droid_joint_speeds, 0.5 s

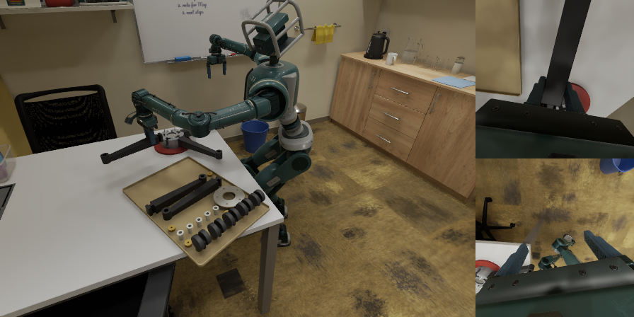R joints 112 80 -88 110 -79 110 -104, 368 -401 232, 1 0 -100, -70 -72 0, 110. L joints 81 34 -67 64 76 -102 74, 587 265 120, 0 -1 -100, 73 -68 0, 36. Torso joints 249. Base. Camera 84 1297 733, 8 -83 -56, -100 -9 -1

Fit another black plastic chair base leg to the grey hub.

[0.00, 0.00, 0.00, 0.00, 0.00, 0.00, 0.00, 0.00, -0.13, -0.05, 0.02, 0.38, -0.01, -0.01, 1.46, 0.87, 0.002, 0.000, 0.000, 0.000]
